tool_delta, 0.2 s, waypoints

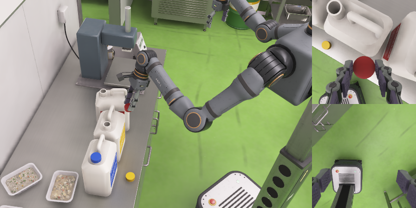R 386 925 1597, 0 100 0, 77 0 64, 106. L -51 1015 1040, -29 93 -21, -39 9 92, 39. Camera 1269, 4 70 72, 100 -6 0

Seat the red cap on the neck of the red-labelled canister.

R500500500500500500501 L538562473499503492490
